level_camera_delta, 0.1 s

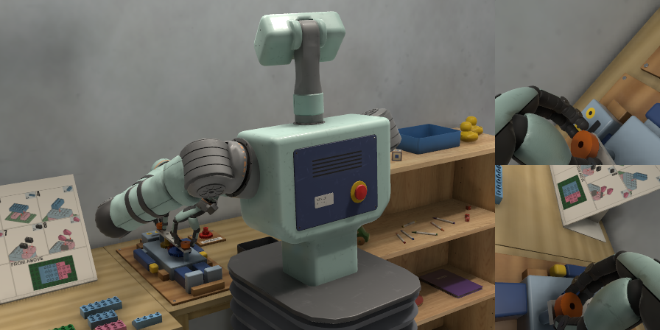R -174 653 1595, 0 100 0, -97 0 24, 20, tips 14 24 104, 20 57 105, 5 56 104. L -259 654 1738, 0 100 0, 48 0 -88, 30, tips 11 -18 104, 20 -60 105, 5 -61 104. Base. Camera 754, 0 27 96, 100 2 0

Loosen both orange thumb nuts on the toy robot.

R500500500499447500485t500517494i499491498m500492497 L499499500500551500502t500501500m500499500 B500500500
